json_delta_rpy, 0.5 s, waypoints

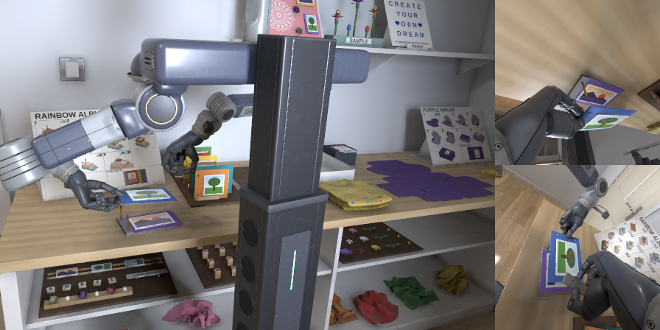R 295 64 149, -1 0 -100, 53 85 0, 9, tips 18 30 107, 18 62 109, 6 44 65, -10 42 58, -22 41 53. L 325 236 97, -45 -89 -7, 8 -12 99, 0, tips 15 -42 124, 25 -53 126, 7 -54 125, -10 -43 56, -22 -41 51. Base. Camera -763 532 556, 79 -53 -30, -54 -84 6

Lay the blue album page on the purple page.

{"right": {"position": {"x": 0.6, "y": 0.3, "z": -0.1}, "rotation": {"roll": -0.1, "pitch": 0.0, "yaw": -0.1}, "grip": 0.00, "thumb": {"thumb_x": -0.6, "thumb_y": 2.2, "thumb_z": -2.0}, "index": {"index_x": 0.6, "index_y": -4.5, "index_z": -1.8}, "middle": {"middle_x": 0.0, "middle_y": 0.0, "middle_z": -0.1}, "ring": {"ring_x": 0.7, "ring_y": -0.6, "ring_z": 0.6}, "little": {"little_x": 0.5, "little_y": -0.1, "little_z": 0.0}}, "left": {"position": {"x": -0.5, "y": -6.0, "z": -15.3}, "rotation": {"roll": -0.1, "pitch": 0.0, "yaw": 0.0}, "thumb": {"thumb_x": 3.4, "thumb_y": -19.0, "thumb_z": -8.0}, "index": {"index_x": -3.0, "index_y": 10.8, "index_z": -4.8}, "middle": {"middle_x": -0.9, "middle_y": 8.0, "middle_z": -4.1}, "ring": {"ring_x": -0.2, "ring_y": 0.2, "ring_z": 0.0}, "little": {"little_x": 0.9, "little_y": 1.3, "little_z": 1.3}}, "base": {"forward": -0.7, "left": -0.1, "turn_left": 0.0}}
